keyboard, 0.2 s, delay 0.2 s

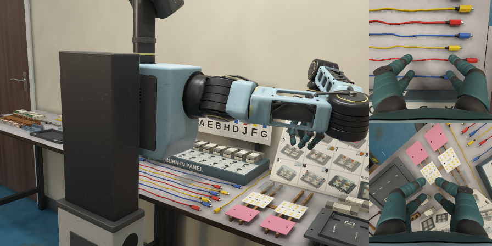R 368 270 987, -19 98 -7, -34 0 94, 16, tips 19 -16 131, 19 16 131, -19 16 131, -19 -16 131. L -154 458 1395, -22 93 -31, -81 0 58, 67, tips 19 42 131, 19 -42 131, -19 -42 131, -19 42 131. Base. Camera 504, 1 22 98, 100 -3 0

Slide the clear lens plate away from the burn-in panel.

L> f7 w1
